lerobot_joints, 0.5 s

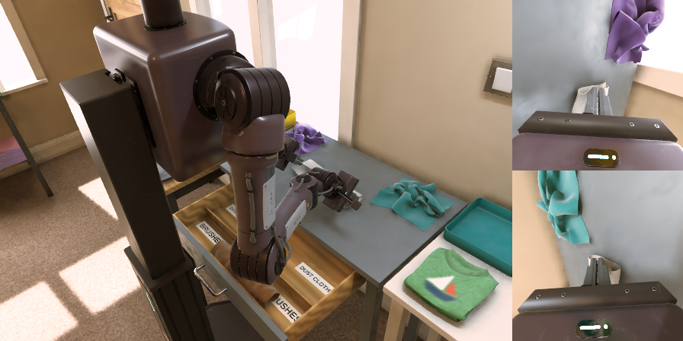R joints -16 11 -27 100 22 -39 -81, 474 -133 833, 69 1 -72, -72 0 -69, 2. L joints 17 40 -70 97 21 -50 -32, 493 135 833, 70 -1 -72, 72 0 70, 2. Torso joints 848. Base. Camera -241 -682 1613, 45 67 -59, 79 -61 -10
{"right_j1.pos": -15.5, "right_j2.pos": 11.5, "right_j3.pos": -26.8, "right_j4.pos": 99.9, "right_j5.pos": 21.8, "right_j6.pos": -38.8, "right_j7.pos": -80.6, "right_grip.pos": 2, "left_j1.pos": 17.4, "left_j2.pos": 39.6, "left_j3.pos": -69.8, "left_j4.pos": 97.2, "left_j5.pos": 20.6, "left_j6.pos": -49.9, "left_j7.pos": -32.2, "left_grip.pos": 2, "t1.pos": 848.0, "forward.pos": 0.0, "left.pos": 0.0, "turn_left.pos": 0.0}

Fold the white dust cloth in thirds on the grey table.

{"right_j1.pos": -15.3, "right_j2.pos": 11.4, "right_j3.pos": -27.6, "right_j4.pos": 100.1, "right_j5.pos": 24.0, "right_j6.pos": -39.3, "right_j7.pos": -81.8, "right_grip.pos": 13, "left_j1.pos": 17.3, "left_j2.pos": 39.8, "left_j3.pos": -69.4, "left_j4.pos": 97.7, "left_j5.pos": 20.5, "left_j6.pos": -50.5, "left_j7.pos": -32.0, "left_grip.pos": 14, "t1.pos": 848.0, "forward.pos": 0.0, "left.pos": 0.0, "turn_left.pos": 0.0}
